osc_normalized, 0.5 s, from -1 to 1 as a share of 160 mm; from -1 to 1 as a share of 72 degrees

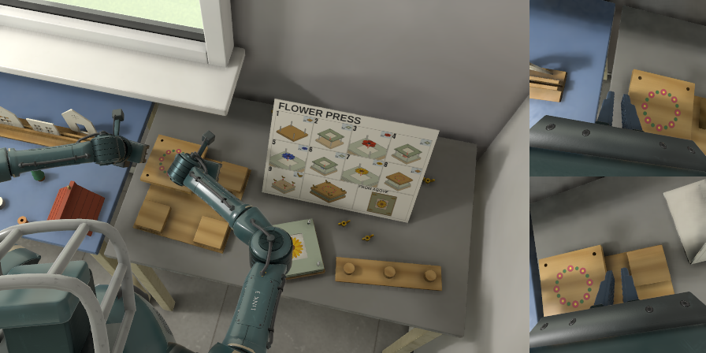R 563 102 69, 49 7 -87, 15 -99 0, 14. L 535 295 71, 50 8 -86, 15 -99 0, 14. Base. Camera 42 -307 1358, 39 18 -90, 42 -91 0

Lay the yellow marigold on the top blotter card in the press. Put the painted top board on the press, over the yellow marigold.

[-0.003, 0.032, -0.180, 0.000, 0.000, 0.000, 0.75, 0.005, -0.027, -0.189, 0.000, 0.000, 0.000, 0.74, 0.000, 0.000, 0.000]
